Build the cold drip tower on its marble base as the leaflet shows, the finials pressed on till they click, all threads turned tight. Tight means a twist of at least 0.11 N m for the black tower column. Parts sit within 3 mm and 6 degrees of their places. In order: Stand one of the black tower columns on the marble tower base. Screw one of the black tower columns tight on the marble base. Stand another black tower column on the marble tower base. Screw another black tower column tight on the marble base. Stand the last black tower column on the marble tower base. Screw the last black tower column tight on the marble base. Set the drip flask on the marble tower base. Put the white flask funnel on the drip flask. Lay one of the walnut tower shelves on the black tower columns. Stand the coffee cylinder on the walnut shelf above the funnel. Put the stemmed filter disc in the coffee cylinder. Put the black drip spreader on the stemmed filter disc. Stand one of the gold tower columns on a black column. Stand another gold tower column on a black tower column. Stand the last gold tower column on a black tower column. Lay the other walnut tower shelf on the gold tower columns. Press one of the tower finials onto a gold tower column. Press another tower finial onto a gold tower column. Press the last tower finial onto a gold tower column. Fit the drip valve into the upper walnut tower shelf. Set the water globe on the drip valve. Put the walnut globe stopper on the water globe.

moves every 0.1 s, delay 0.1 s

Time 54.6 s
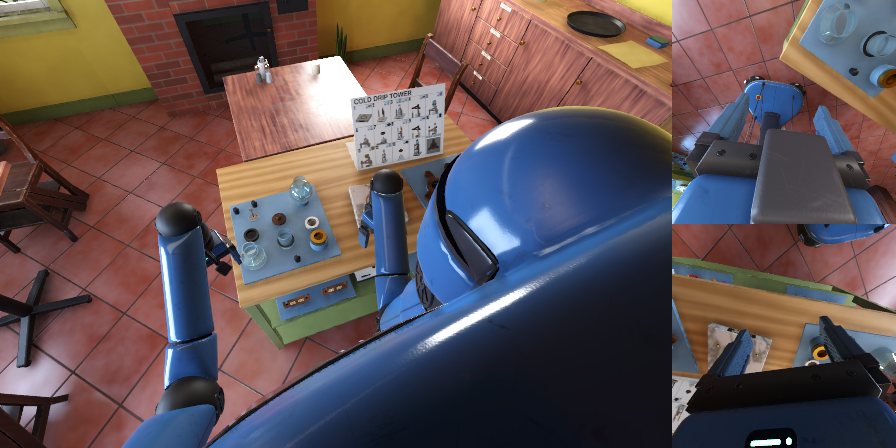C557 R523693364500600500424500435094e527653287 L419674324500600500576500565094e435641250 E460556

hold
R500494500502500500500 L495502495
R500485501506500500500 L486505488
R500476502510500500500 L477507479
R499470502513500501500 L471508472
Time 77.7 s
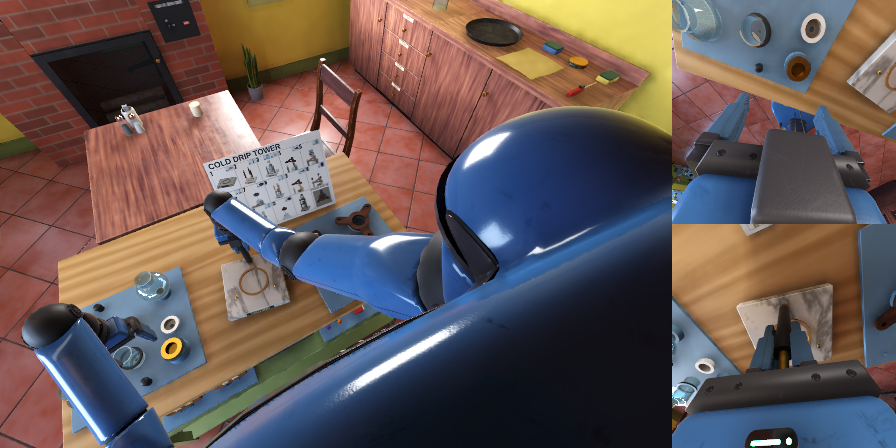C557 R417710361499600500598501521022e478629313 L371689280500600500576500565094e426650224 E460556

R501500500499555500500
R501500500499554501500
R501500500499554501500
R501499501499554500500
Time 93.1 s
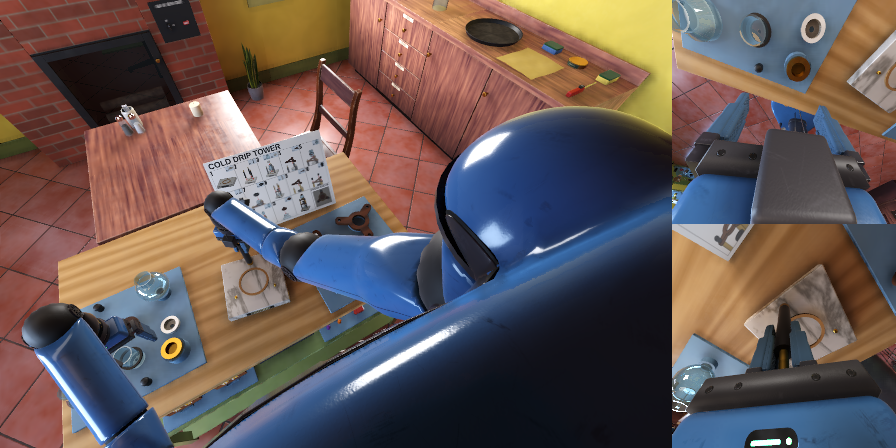C557 R417710361499600500599501485021e478629313 L371689280500600500576500565094e426650224 E460556

R500500500499518501500
R500500500499517501500
R501500500500517501500
R501500500499526501500
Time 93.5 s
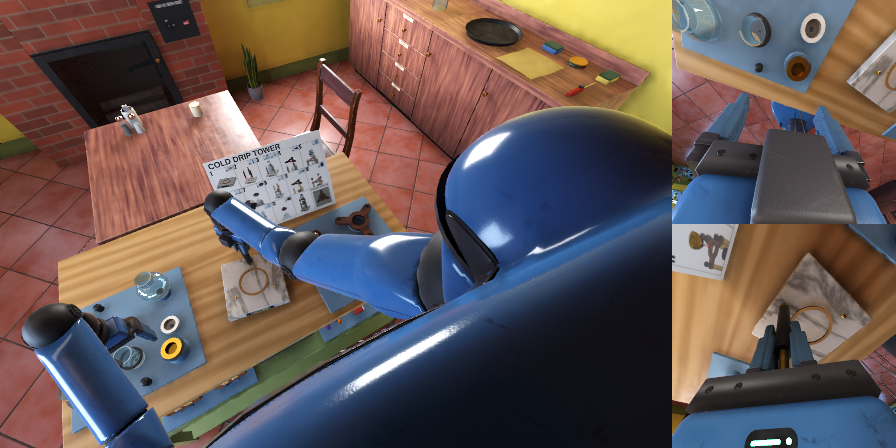C557 R417710361499600499590501456021e478629313 L371689280500600500576500565094e426650224 E460556

R500500500499540501500
R500499500499548500500
R500499500499550500500
R501499500499551500500
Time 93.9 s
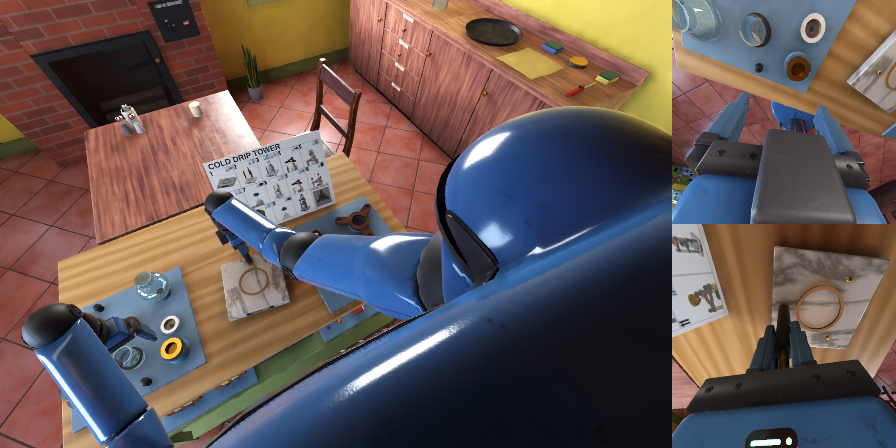C557 R417710361498600499550500413021e478629313 L371689280500600500576500565094e426650224 E460556

R501499500498551499500
R500499500498545499500
R500499500498536499500
R501499501498526500500
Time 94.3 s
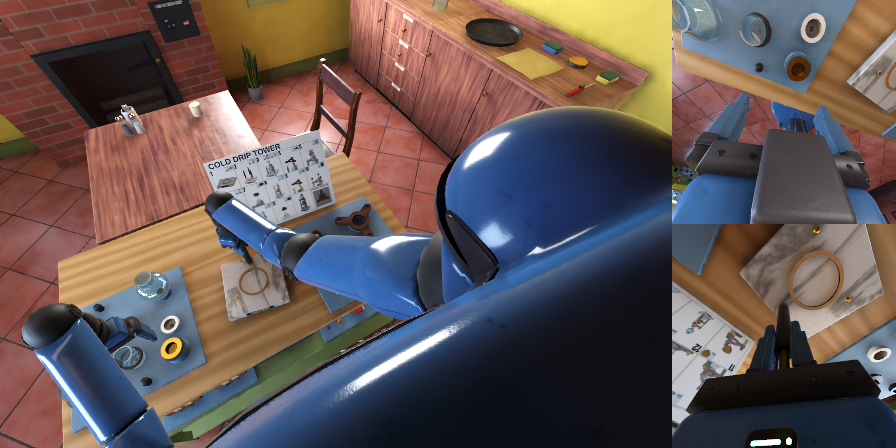C557 R417710361499600500475499403021e478630313 L371689280500600500576500565094e426650224 E460556

R501499501498516500500
R500500500500497500500
hold
hold
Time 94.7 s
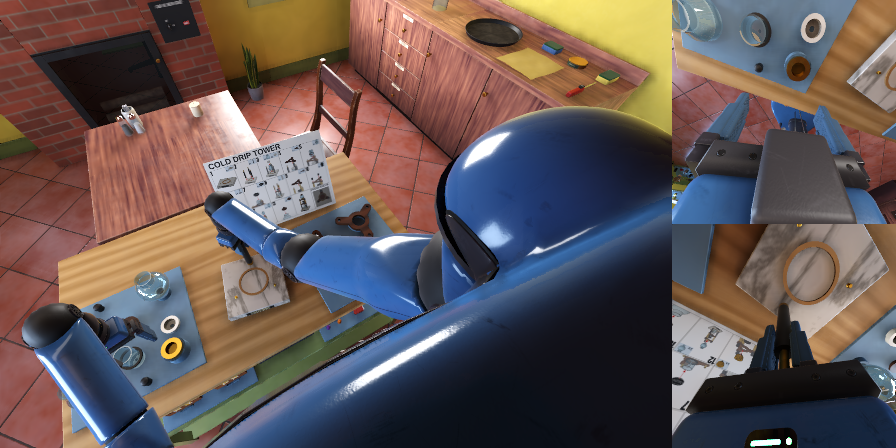C557 R417710361498600500469500405021e479630313 L371689280500600500576500565094e426650224 E460556

hold
hold
R500500500500509500500
R500500500499519500500
R500500501499523500500
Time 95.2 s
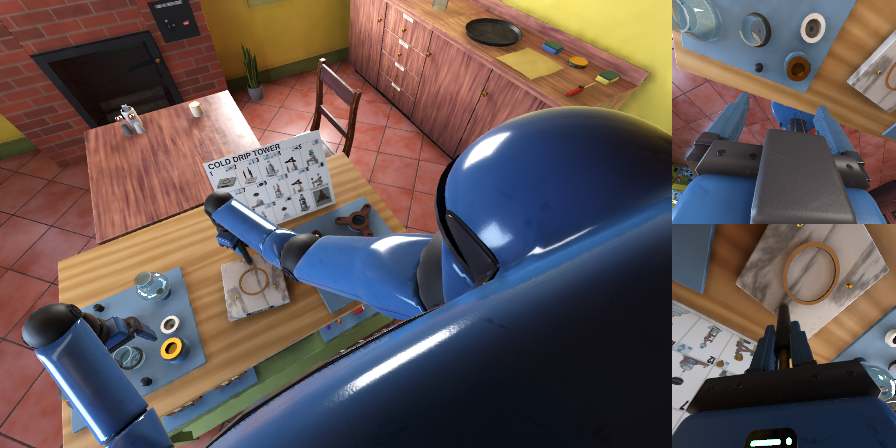C557 R417710361498600500464500407021e479630313 L371689280500600500576500565094e426650224 E460556

R500500500499525500500
R500500500499525501500
R501500500499523501500
R501500499498514500500
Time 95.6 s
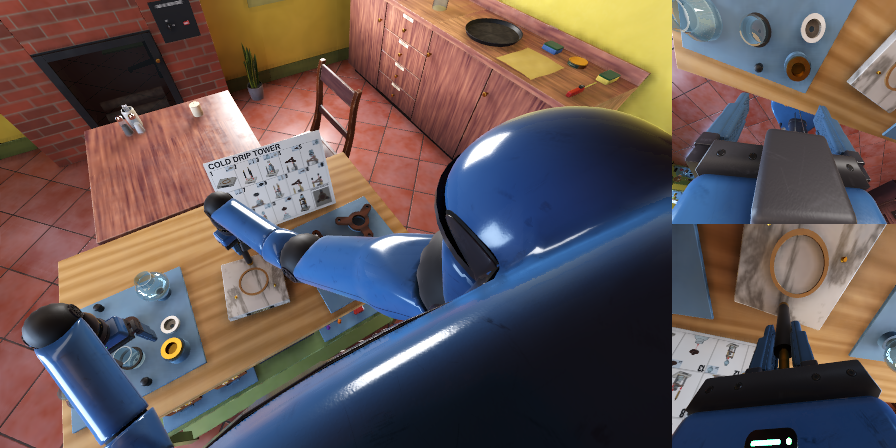C557 R417710361498600501434500425022e479630313 L371689280500600500576500565094e426650224 E460556

R501500499498505500500
hold
hold
R501500500499507501500
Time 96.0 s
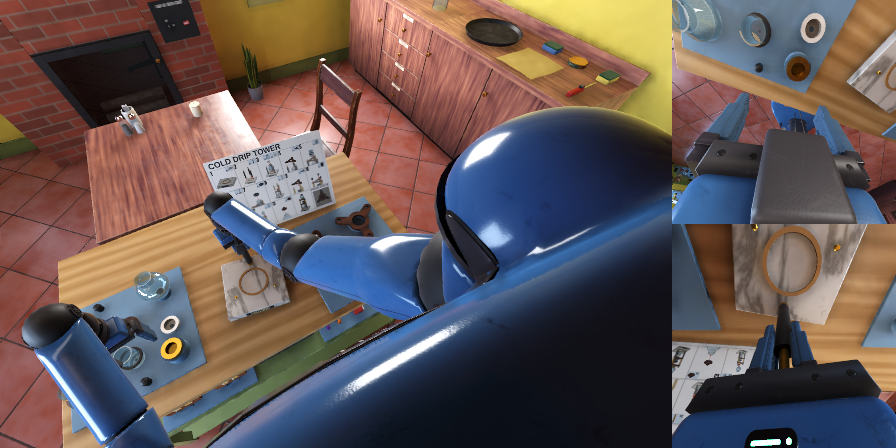C557 R417710361499600501425500434021e479630313 L371689280500600500576500565094e426650224 E460556

R501500500499512501500
R500500500499509501500
hold
hold
